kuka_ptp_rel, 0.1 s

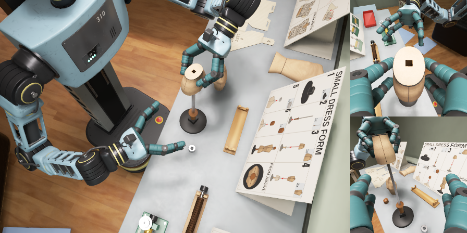R joints -4 28 4 132 -88 61 -127, 425 -93 266, 38 91 -12, 91 -40 -13, 112, tips 19 -66 131, 19 66 131, -19 66 131, -19 -66 131. L joints 47 30 -22 111 -80 96 -124, 420 55 320, -11 -80 -59, -99 13 0, 38, tips 19 28 130, 19 -27 131, -19 -32 131, -19 33 131. Torso joints 656. Base. Camera 625 -276 961, -26 29 -92, 82 57 -6

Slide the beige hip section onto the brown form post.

L: PTP_REL {A1 -0.39, A2 0.14, A3 0.04, A4 0.16, A5 -0.07, A6 -0.12, A7 -0.23}
L: GRIP(23.8)
